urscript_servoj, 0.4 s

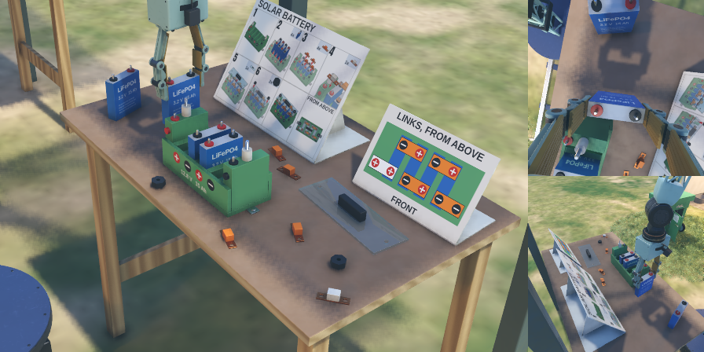R joints 28 39 126 1 14 54, 567 -285 950, 0 0 -100, 99 12 0, 99. Torso joints 231. Base. Camera -320 -1713 1787, 53 65 -55, 79 -61 3
servoj([0.4903, 0.6875, 2.2051, 0.0111, 0.2454, 0.9450])
rq_move(112)
set_torso([0.231])
set_base([0.000, 0.000, 0.0000])

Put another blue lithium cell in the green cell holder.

servoj([0.5484, 0.5557, 2.1632, 0.0059, 0.4189, 0.9308])
rq_move(125)
